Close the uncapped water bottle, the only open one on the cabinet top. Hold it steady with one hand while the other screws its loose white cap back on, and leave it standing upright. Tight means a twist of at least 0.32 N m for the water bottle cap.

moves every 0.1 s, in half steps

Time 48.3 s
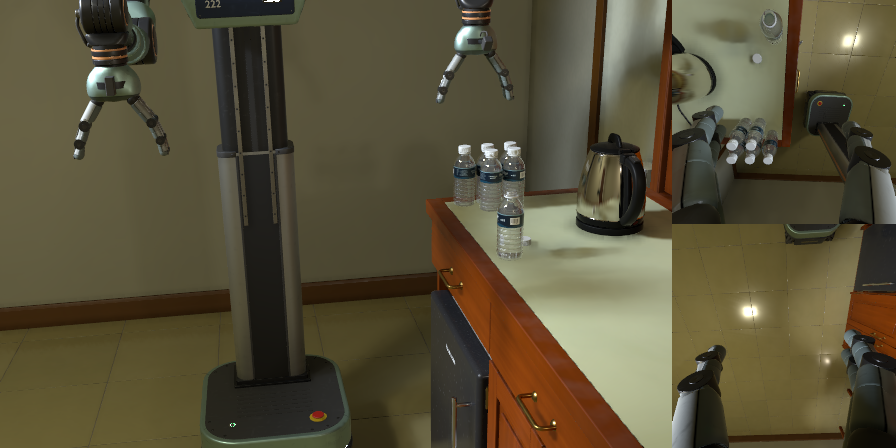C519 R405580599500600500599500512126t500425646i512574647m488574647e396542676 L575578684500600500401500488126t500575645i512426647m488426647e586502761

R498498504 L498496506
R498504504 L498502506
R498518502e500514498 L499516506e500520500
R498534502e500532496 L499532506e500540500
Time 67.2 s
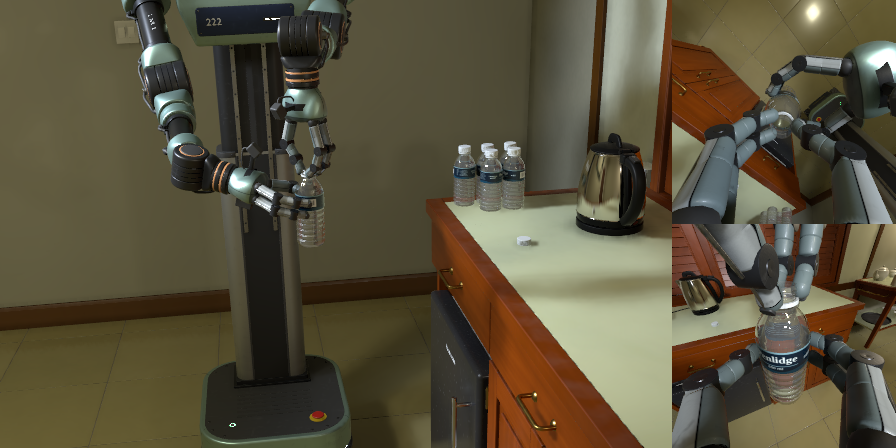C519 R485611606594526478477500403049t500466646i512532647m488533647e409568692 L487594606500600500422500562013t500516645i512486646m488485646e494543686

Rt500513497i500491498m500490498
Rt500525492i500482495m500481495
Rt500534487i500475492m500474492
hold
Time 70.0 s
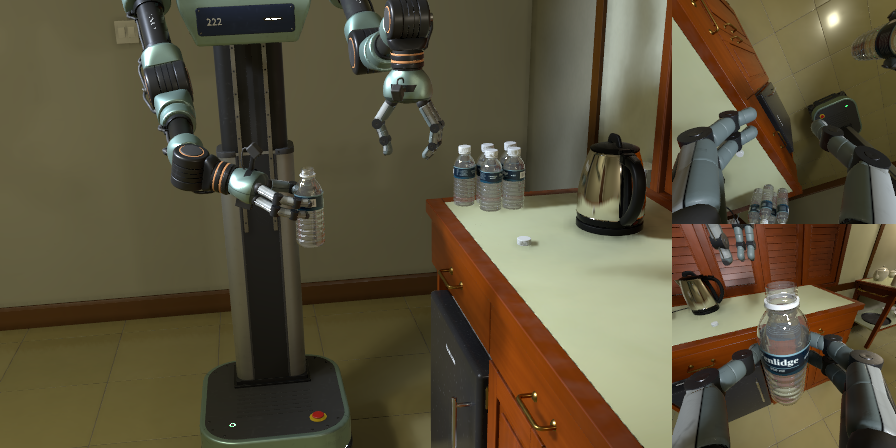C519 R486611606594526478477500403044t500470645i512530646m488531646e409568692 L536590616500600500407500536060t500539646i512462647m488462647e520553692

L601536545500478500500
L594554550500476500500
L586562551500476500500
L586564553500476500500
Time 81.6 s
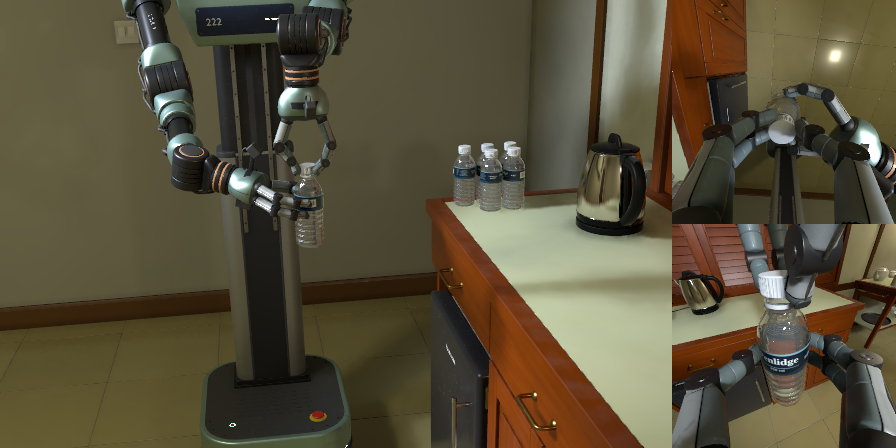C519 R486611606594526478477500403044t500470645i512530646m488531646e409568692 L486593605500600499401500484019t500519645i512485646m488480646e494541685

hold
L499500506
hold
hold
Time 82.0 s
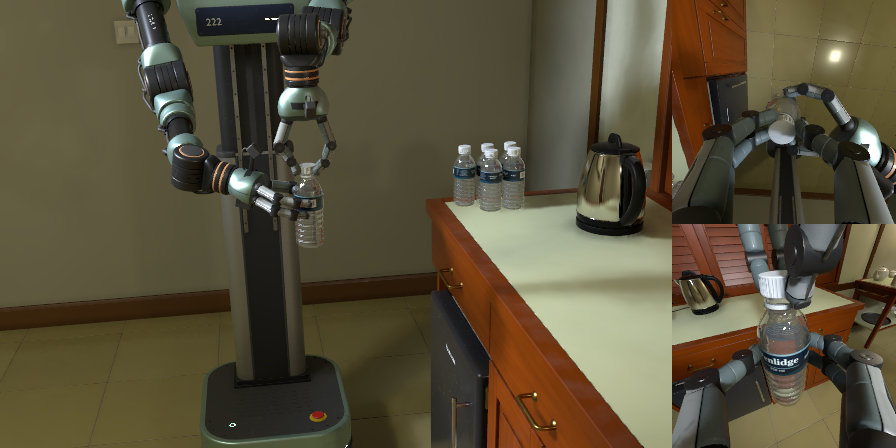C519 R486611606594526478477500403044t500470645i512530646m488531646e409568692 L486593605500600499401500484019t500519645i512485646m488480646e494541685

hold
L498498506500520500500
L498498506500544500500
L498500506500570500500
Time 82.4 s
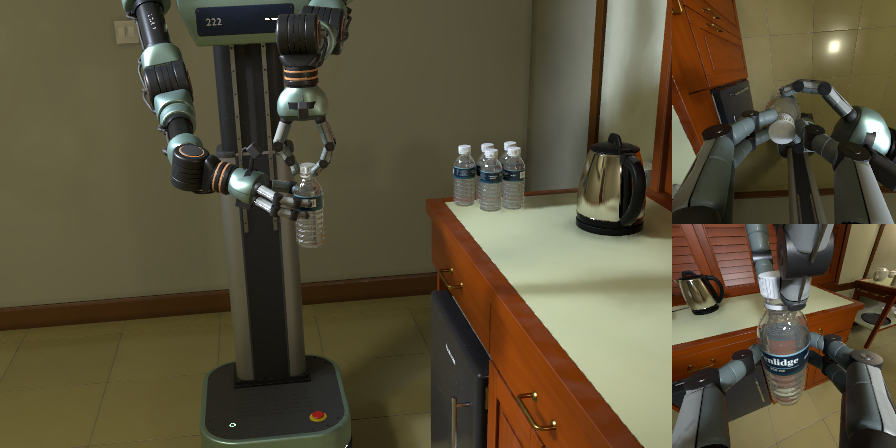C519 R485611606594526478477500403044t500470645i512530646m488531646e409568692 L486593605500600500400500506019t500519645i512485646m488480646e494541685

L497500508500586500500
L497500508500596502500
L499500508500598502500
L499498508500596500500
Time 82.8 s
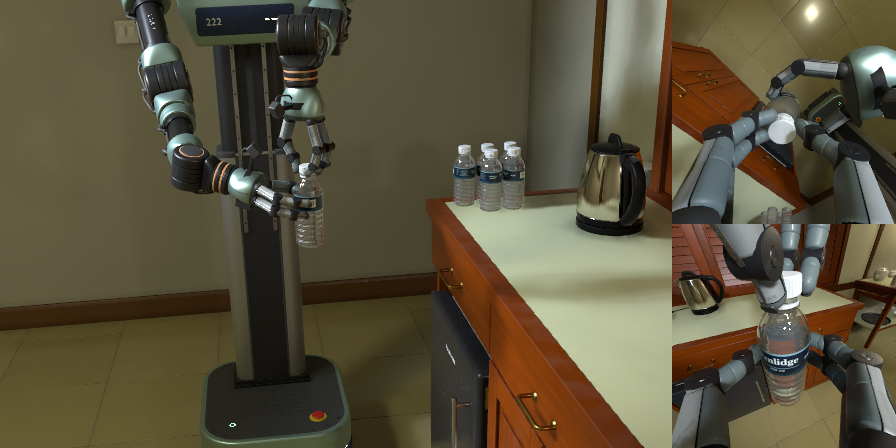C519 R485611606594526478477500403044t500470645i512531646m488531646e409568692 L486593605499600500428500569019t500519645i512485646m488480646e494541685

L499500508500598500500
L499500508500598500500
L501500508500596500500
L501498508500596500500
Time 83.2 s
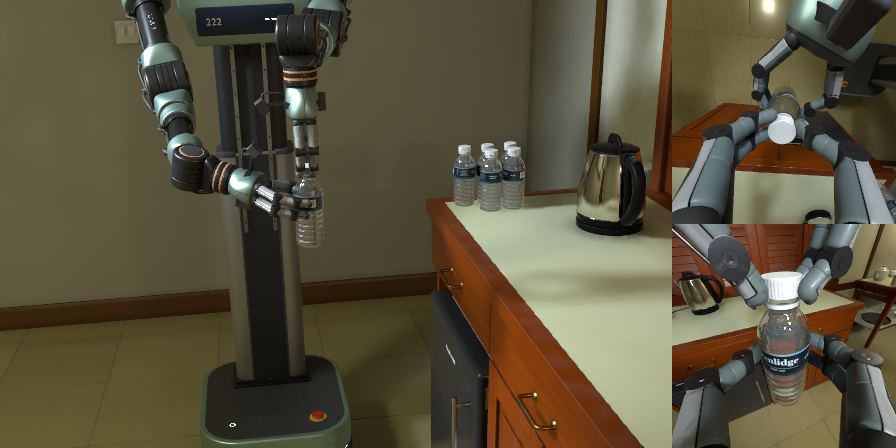C519 R485611606594526478477500403044t500470645i512531646m488531646e409568692 L486593606500600500493500600019t500519645i512485646m488480646e493542685

L501498508500596500500
L501500506500596502500
L501500506500596500500
L503498506500596500500
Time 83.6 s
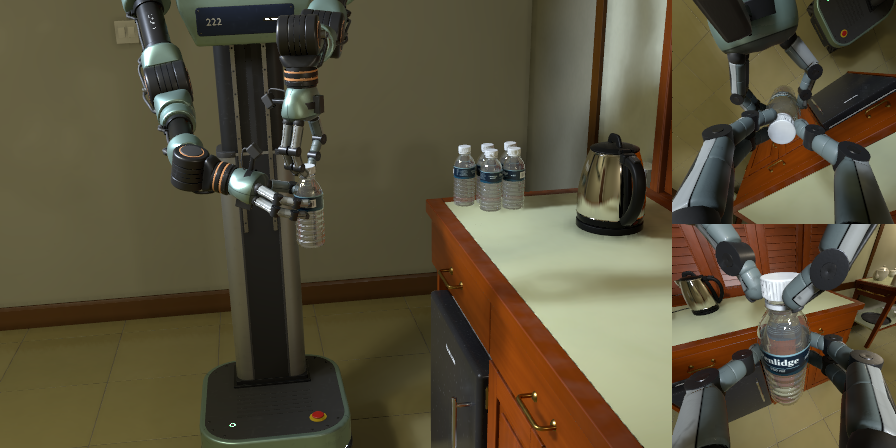C519 R486611606594526478477500403044t500470645i512531646m488531646e409567692 L486593606500600501561500579019t500519645i512485646m488480646e493542686

L503498506500596500500
L504498504500598500500
L504500504500598500500
L504500504500598500500
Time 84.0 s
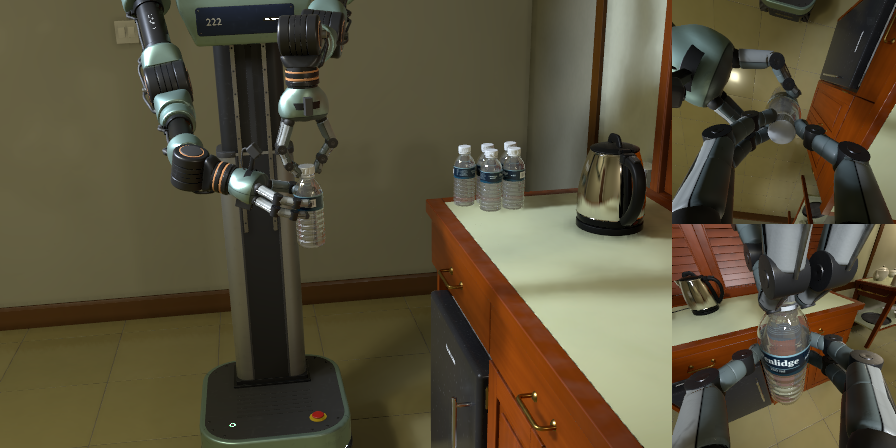C519 R486611606594526478477500403044t500470645i512531646m488531646e409567692 L487594606500600501598500519019t500519645i512485646m488480646e494542686

L504500504500596500500
L504498504500596500500
L502498502498596500500i500504499m500518492
L502498502498596500500
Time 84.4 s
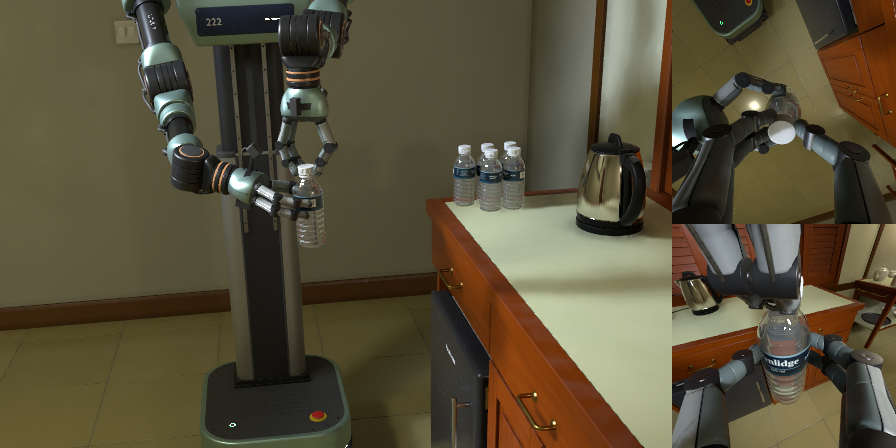C519 R486611606594526478477500403044t500470645i512531646m488531646e409567692 L487594606500600500586500449019t500519645i512485646m488480646e494542686

L502498502500596500500
L502498502500598500500
L500500502500592500500
L500500504498572500500
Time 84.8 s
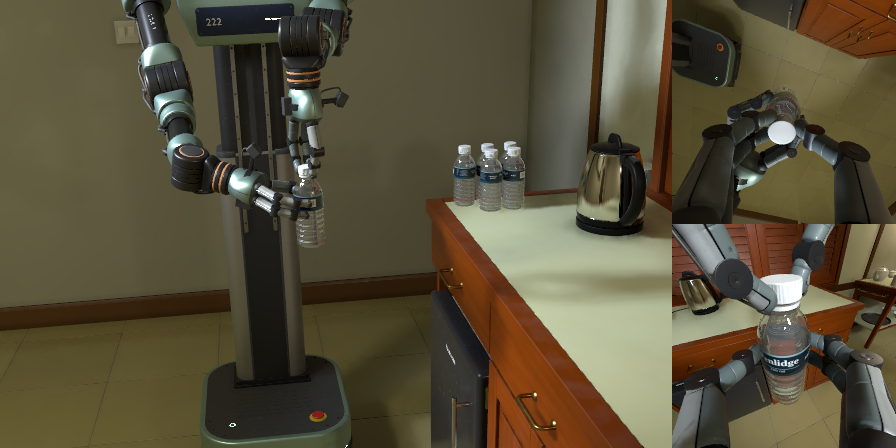C519 R485611606594526478477500403044t500470645i512531646m488531646e409568692 L487594606501600501533500406019t500519645i512485646m488480646e494541685

L500498504498548500500
L499498506500524500500
hold
L500498504500502500500
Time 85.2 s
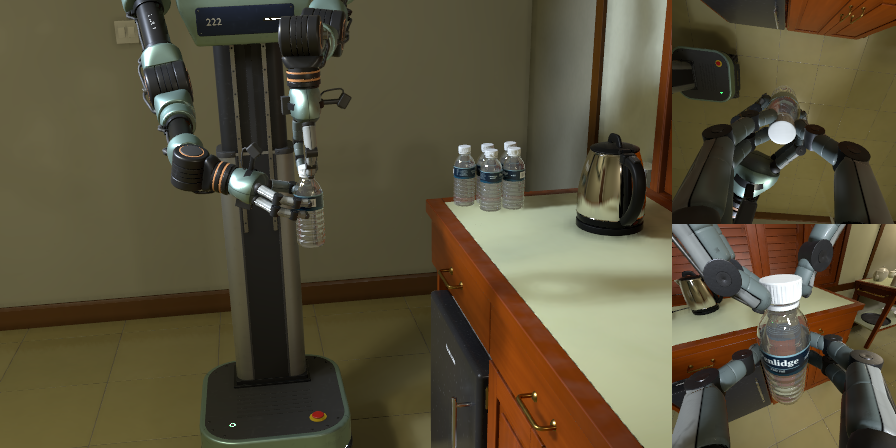C519 R486611606594526478477500403044t500470645i512531646m488531646e409568692 L487594606500600500518500402019t500519645i512485646m488480645e494542685

hold
hold
Lt500488496i500503499m500514495
Lt500496499i500501500m500505499
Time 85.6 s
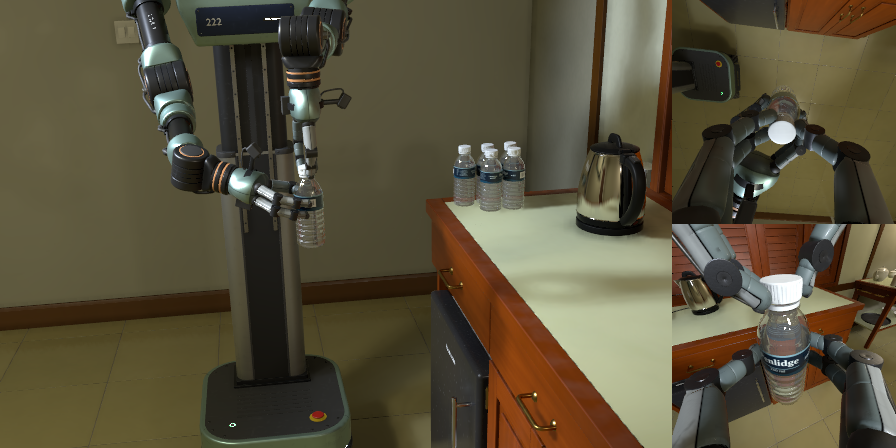C519 R486611606594526478477500403044t500470645i512531646m488531646e409568692 L487594605501600500517500402020t500519645i512485646m488480646e494541685

Lt500501500i500499500m500499500
Lt500502500i500498500m500498500
Lt500503500i500496500m500497500
Lt500504500i500495500m500496500
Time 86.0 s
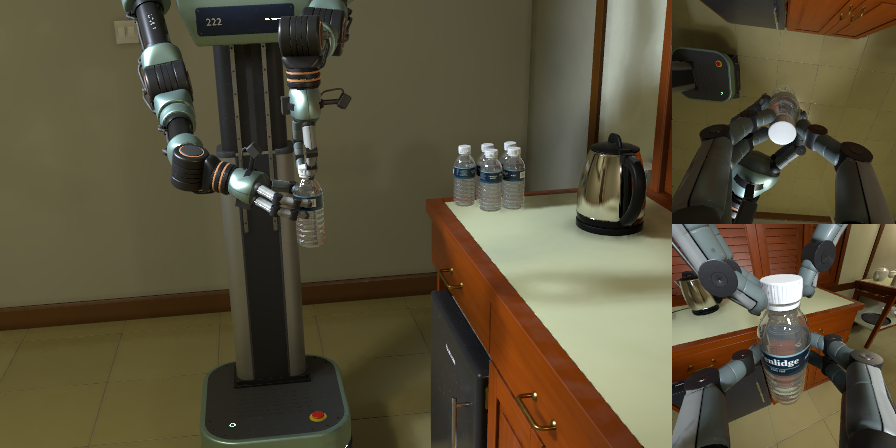C519 R486611606594526478477500403044t500470645i512531646m488531646e409568692 L487594605500600500517500402026t500522645i512482646m488477646e494541685

L499498506t500506500i500490501m500494501
Li500493501m500497501
Lm500499500
Li500498500m500501500
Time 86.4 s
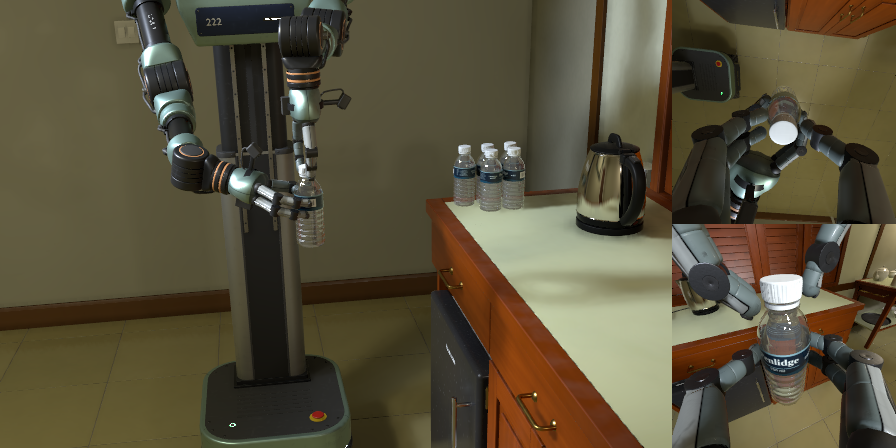C519 R486611606594526478477500403044t500470645i512531646m488531646e409568692 L487594606500600500517500402036t500527645i512475647m488473646e494542685

L500496504500496500500
L499496506500480500500
L501496506498458500500
L501498508498432500500
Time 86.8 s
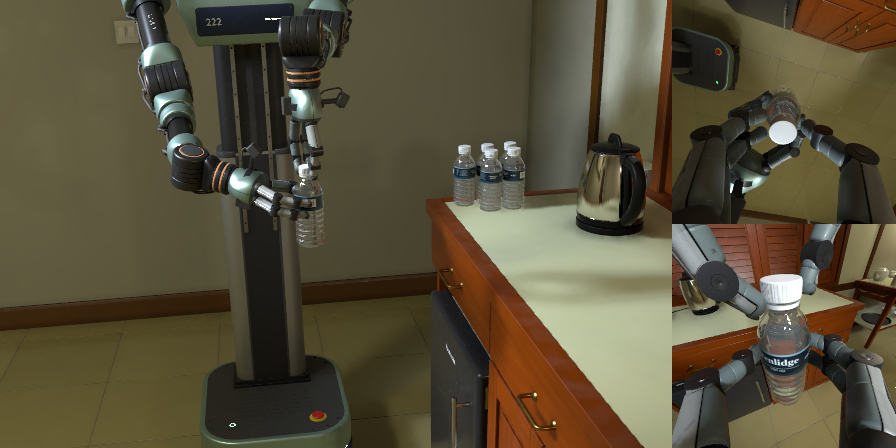C519 R486611606594526478477500403044t500470645i512531646m488531646e409568692 L487594606500600500539500408036t500527645i512474647m488474647e494542685

L499496508500412500500
L499496508500404500500
L499496508500404500500
L497496508500402500500
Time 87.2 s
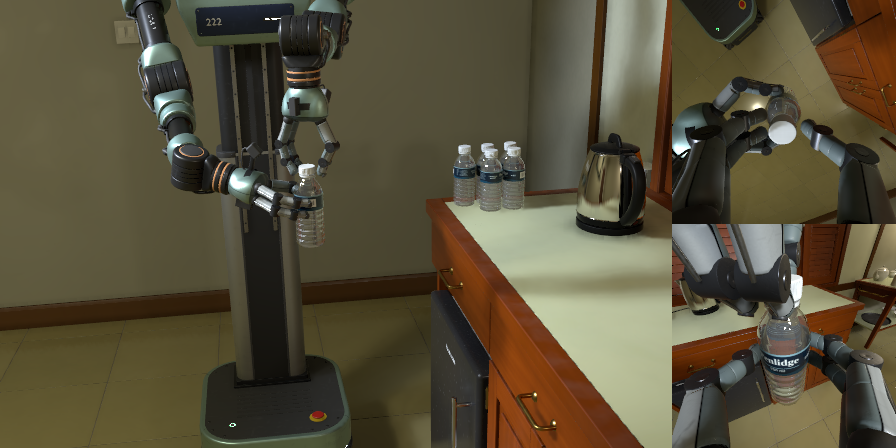C519 R486611606594526478477500403044t500470645i512531646m488531646e409568692 L487594606500600500590500456036t500527645i512474647m488474647e494543686

L497496508500402500500
L498496506500400500500
L498496506500400502500
L498494506500402502500
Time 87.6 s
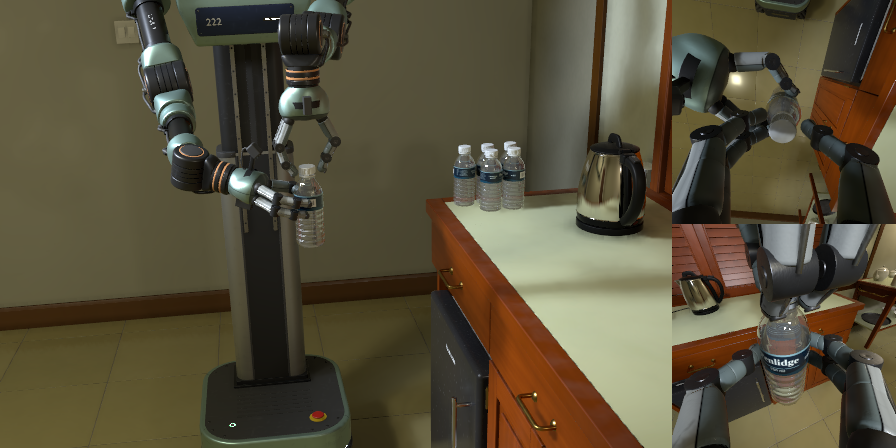C519 R485611606594526478477500403044t500470645i512531646m488531646e409568692 L487593607499600500596501528036t500527645i512474647m488474647e494543686

L498496504500402500500
L498496502500402500500
L498496504500404500500
L498496504500400500500
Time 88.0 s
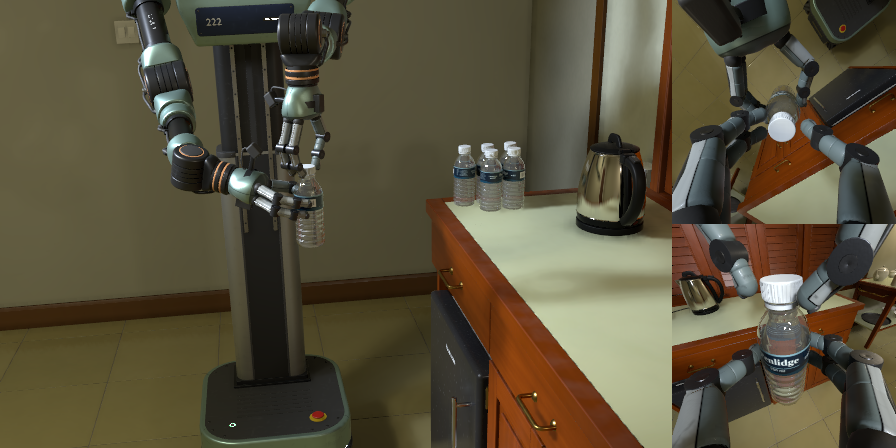C519 R485611606594526478477500403044t500470645i512531646m488531646e409568692 L486593606499600500552500585036t500527645i512474647m488474647e494543686

L498496504500406500500
L500496502498426500500
L500496502498452500500
L500498504500476500500
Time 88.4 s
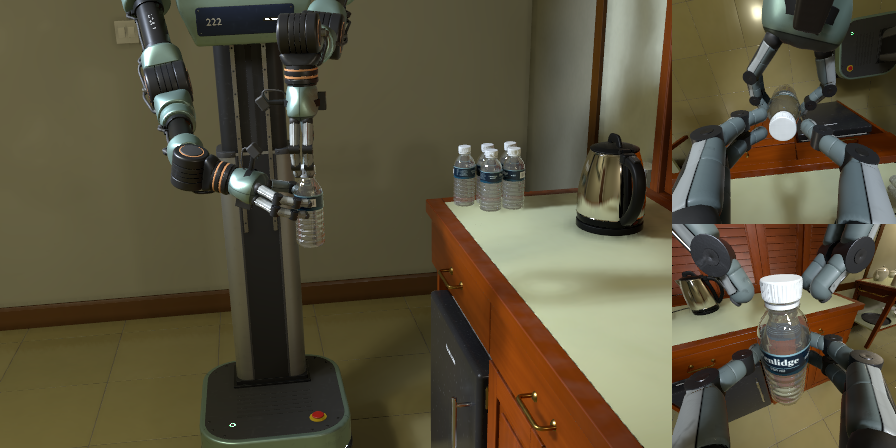C519 R486611606594526478477500403044t500470645i512531646m488531646e409568692 L486593606499600499506501600036t500527645i512474647m488474647e493543686

L499498506500492500500
hold
hold
L500496504
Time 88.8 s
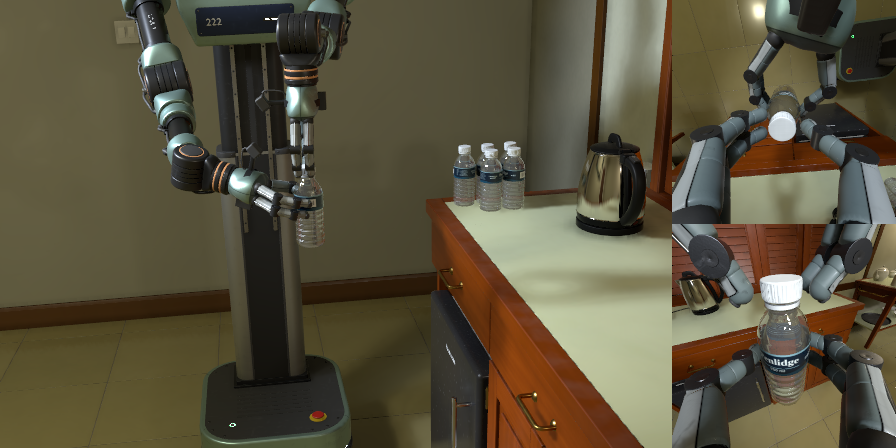C519 R485611606594526478477500403044t500470645i512531646m488531646e409568692 L486593606500600499505501600036t500527645i512474647m488474647e493543686

hold
Lt500496500i500504500m500504500
L502498504t500488500i500512500m500512500
L502498504502500498500t500491500i500508500m500508500
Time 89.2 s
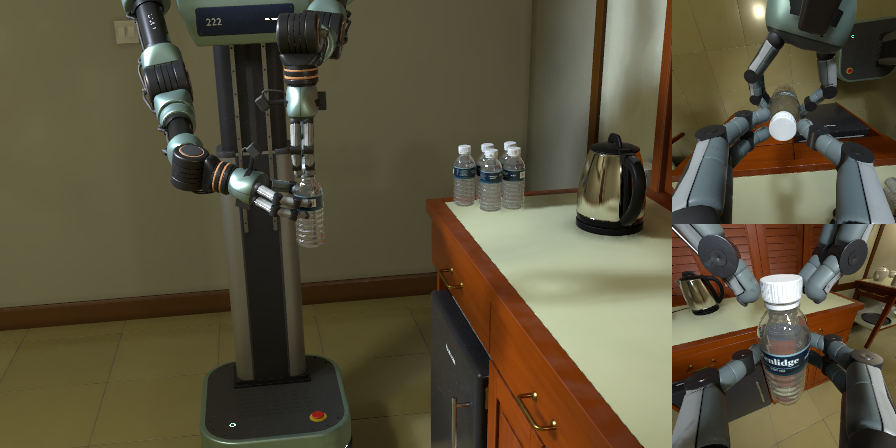C519 R485611606594526478477500403044t500470645i512531646m488531646e409568692 L486593606500600500505500600024t500521646i512480647m488479647e493543686

L502496504t500496499i500504499m500504499
Lt500491496i500505498m500508497
Lt500484493i500510496m500513495
hold
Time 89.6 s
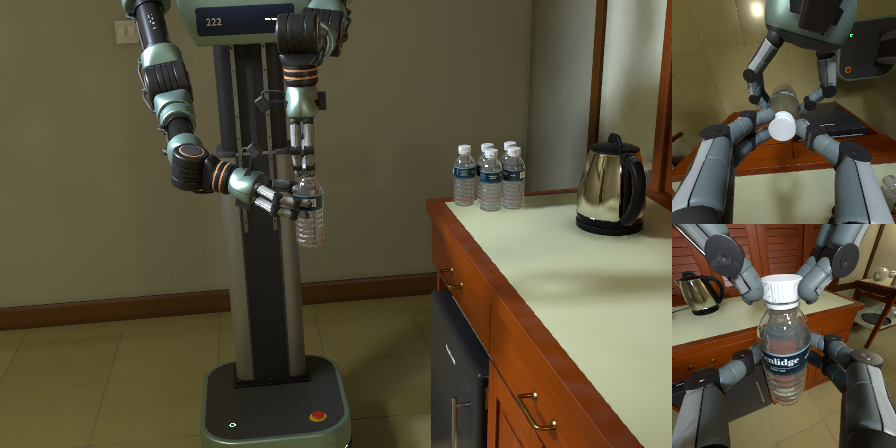C519 R486611606594526478477500403044t500470645i512531646m488531646e409567692 L486593606500600500505500600021t500520645i512483646m488480646e494542685

Lt500484494i500511496m500514495
hold
hold
Li500510497
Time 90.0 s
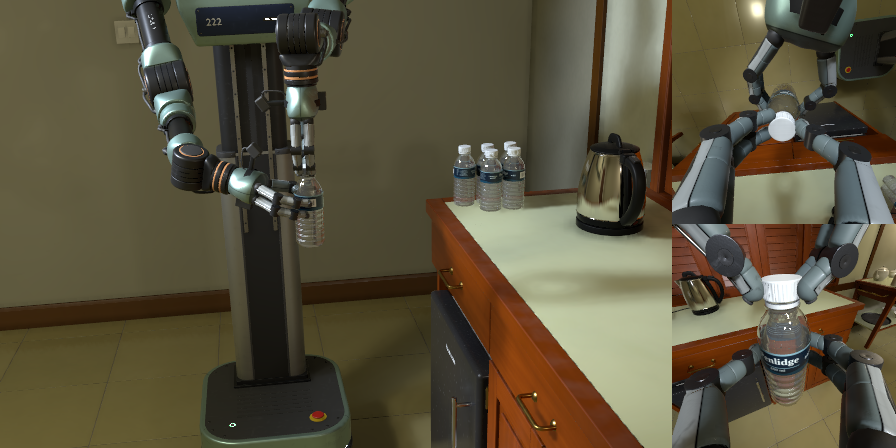C519 R486611606594526478477500403044t500470645i512531646m488531646e409567692 L486593606500600500505500600021t500519645i512483646m488480646e494542685

hold
hold
L500494504
hold
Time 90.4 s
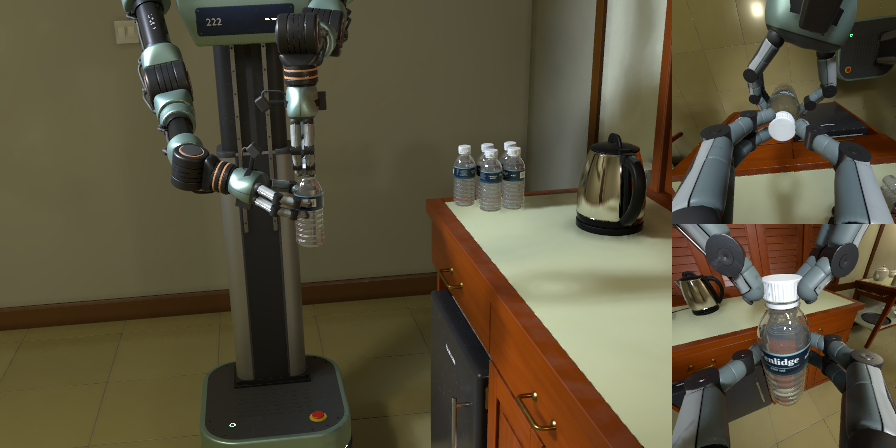C519 R486611606594526478477500403044t500470645i512531646m488531646e409567692 L486593606500600500505500600021t500519645i512483646m488480646e494542685

hold
hold
L502496504500544500500
L501496506500586500500
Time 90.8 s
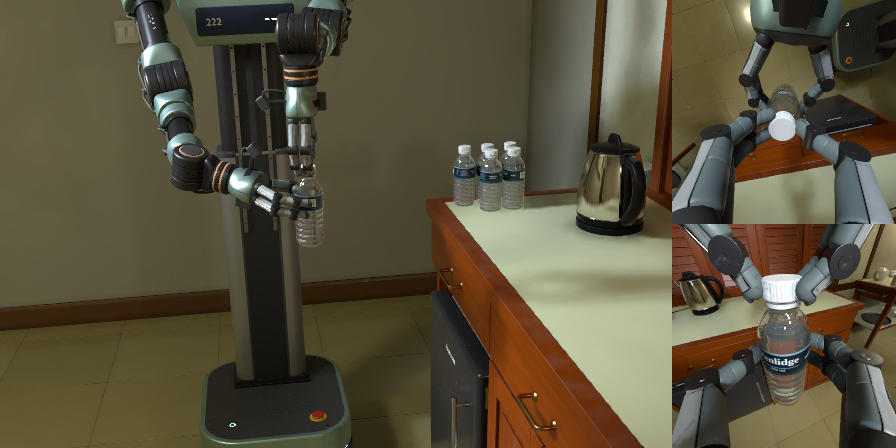C519 R485611606594526478477500403044t500470645i512531646m488531646e409567692 L486593606500600500527499596021t500519645i512483646m488481646e494541685

L503496506498600500500
L503496506498604500500
L503496506500604500500
L501496506500598500500
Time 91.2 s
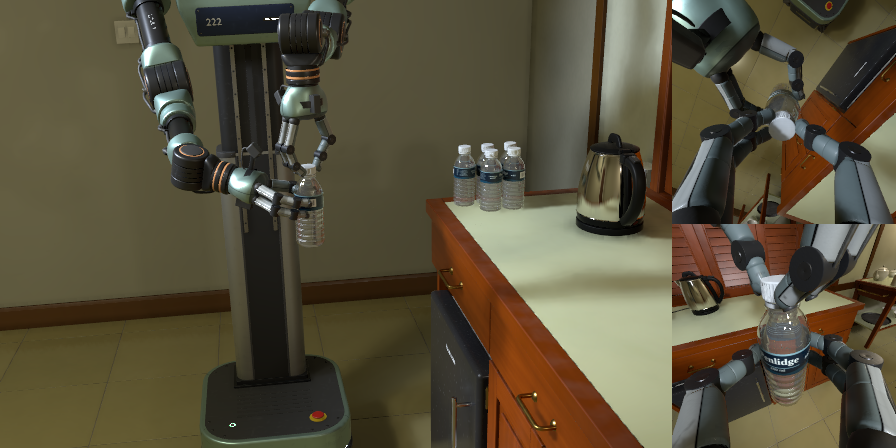C519 R486611606594526478477500403044t500470645i512531646m488531646e409568692 L487593606500600500586500551021t500519645i512483646m488481646e494543686

L502496504500576500500
L502496504500552498500
L502494504500526498500
L500494504500508500500
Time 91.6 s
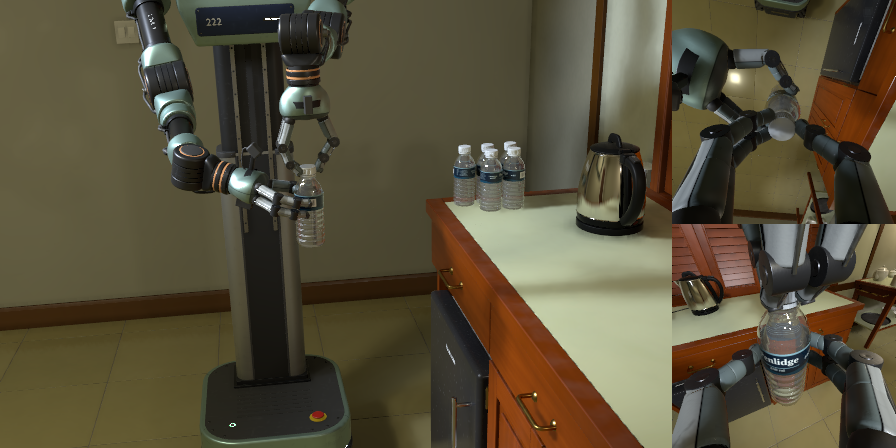C519 R486611606594526477477500403044t500470645i512531646m488531646e409568692 L487593606500600500598500520020t500519645i512482646m488481646e494543686

L500496504500502500500
hold
hold
L501494506500522500500t500481492i500514495m500516494
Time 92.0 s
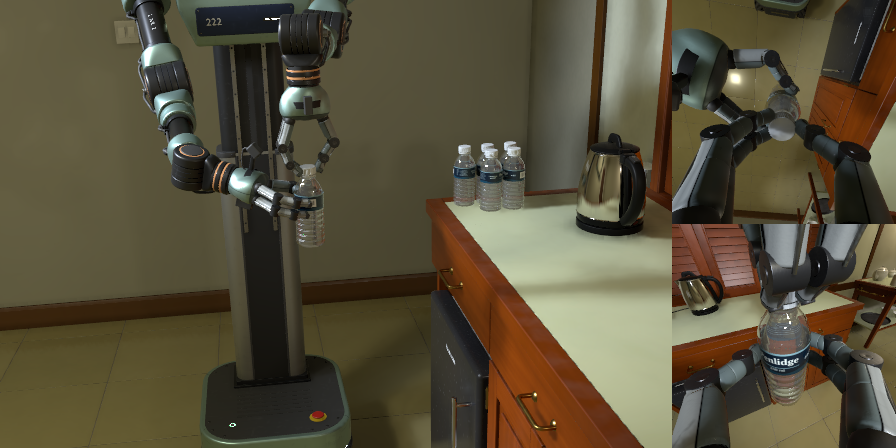C519 R486611606594526477476500403044t500470645i512531646m488531646e409568692 L487593606500600500598500518020t500519645i512482646m488481646e494543686

L501494506500542500500t500474487i500520492m500523491
L502494504500550500500t500473486i500521491m500524490
L500496504500548500500t500472486i500522491
L499494506498538498500m500524490
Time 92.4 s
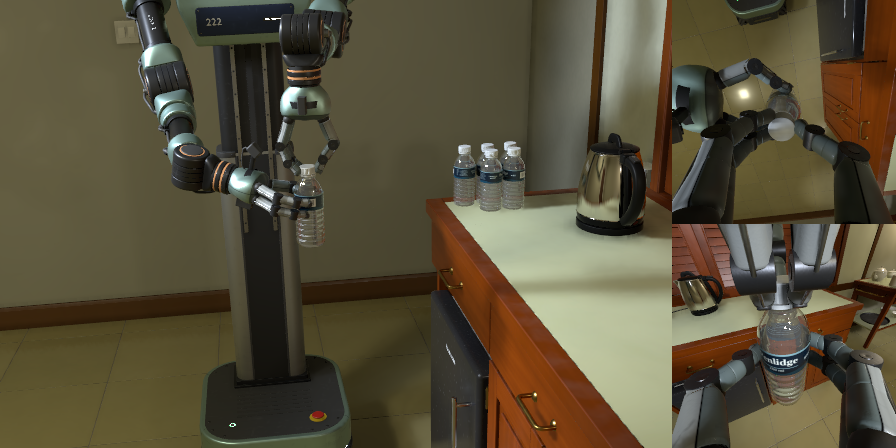C519 R486611606594526477476500403044t500470645i512530646m488531646e409568692 L487593606500600500599500484019t500518645i512483646m488481646e494542686

L499494506498526498500
L499494506500516500500
hold
hold
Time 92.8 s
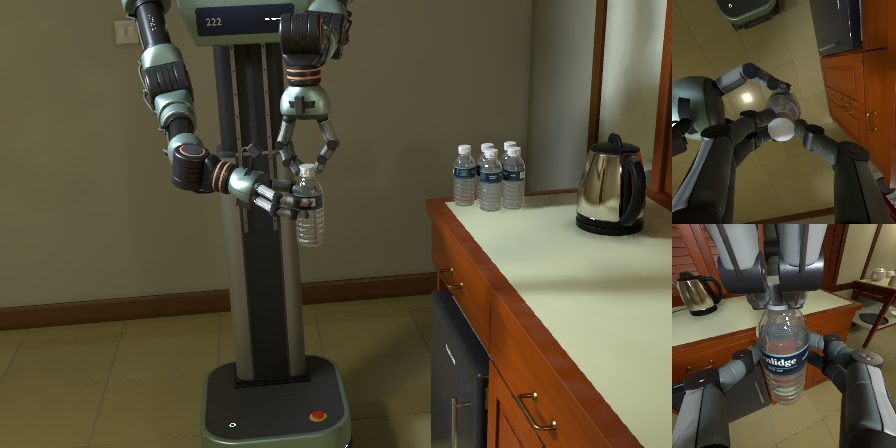C519 R486611606594526476476500403044t500469645i512530646m488531646e409568692 L487593606500600500597500476019t500518645i512483646m488481646e494543686

L500496504500512500500
L500494504500520500500
L500494504500520498500
L500494504500514498500
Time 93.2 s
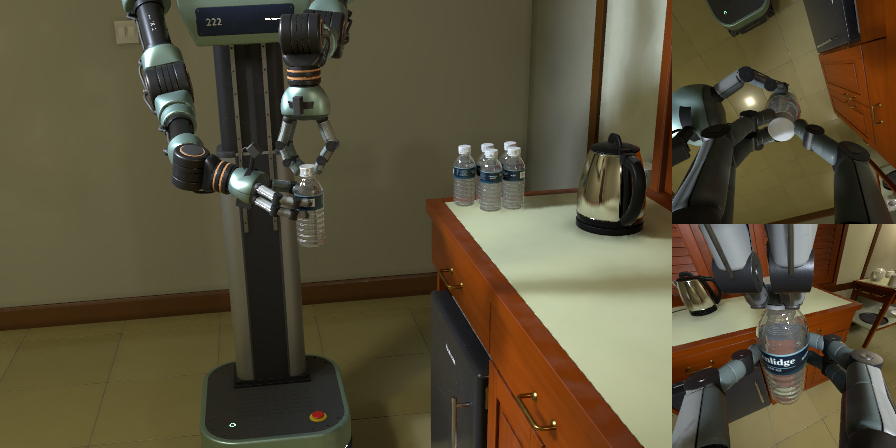C519 R486611606594526476475500403044t500469645i512529645m488531646e409568692 L487593606500600500594500466019t500518645i512483646m488481646e494543686

hold
L500494504498506500500
hold
hold
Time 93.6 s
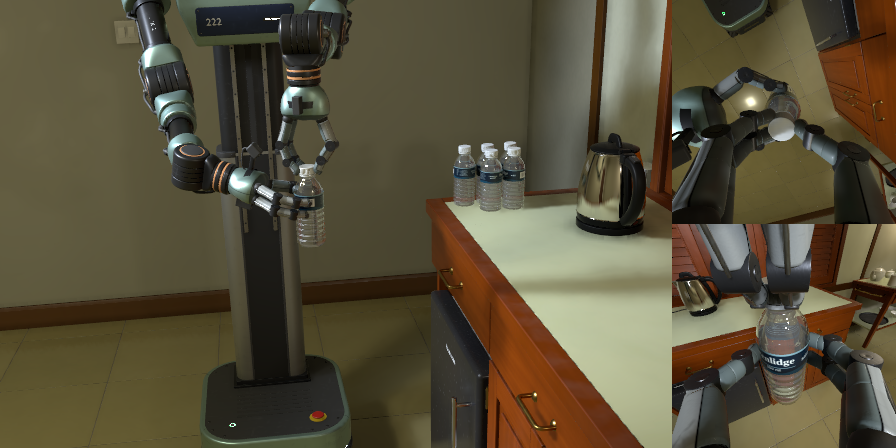C519 R486611606594526476475500403044t500469645i512529645m488530646e409568692 L487593606500600499593500464019t500518645i512483646m488481646e494543686

hold
hold
L500494504500514500500
L500494504500524500500
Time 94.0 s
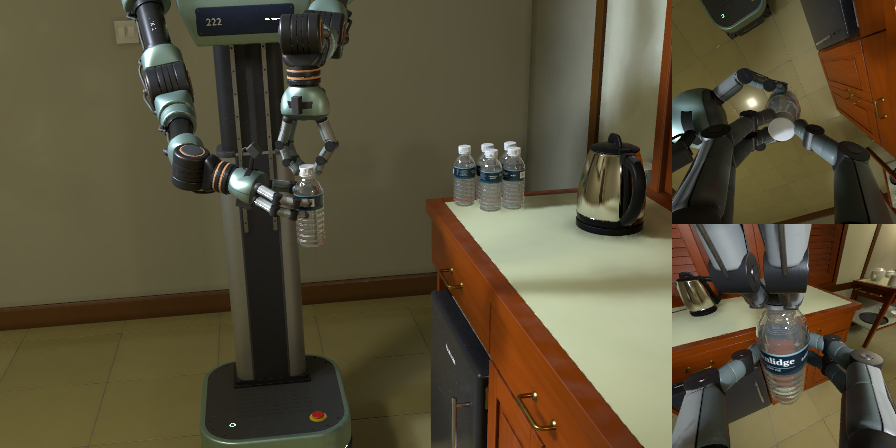C519 R485611606594526476475500403044t500468645i512529645m488530646e409568692 L487593606500600500591500460019t500518645i512483646m488481646e494543686

L502494504500524500500
L500494504500516500500
L500494504500510500500
hold
